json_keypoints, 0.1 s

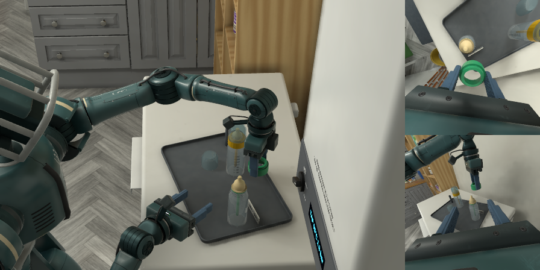R 469 72 258, 43 89 -17, 90 -43 5, 67. L 590 282 217, 2 1 -100, 20 98 1, 53. Base. Camera 731 -1029 1443, -17 74 -65, 97 23 1
{"right": {"points": [417.3, -34.9, 278.5, 429.6, 90.1, 256.3, 507.9, 53.1, 260.6]}, "left": {"points": [588.1, 281.2, 337.1, 597.4, 318.1, 217.6, 582.5, 246.3, 216.7]}, "base": [0.0, 0.0, 0.000]}

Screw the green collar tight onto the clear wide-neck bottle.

{"right": {"points": [434.8, -6.8, 241.4, 443.5, 118.1, 217.1, 522.7, 83.2, 220.5]}, "left": {"points": [575.0, 269.0, 331.5, 575.3, 302.8, 211.5, 576.7, 235.3, 211.5]}, "base": [-0.1, -0.3, 0.000]}
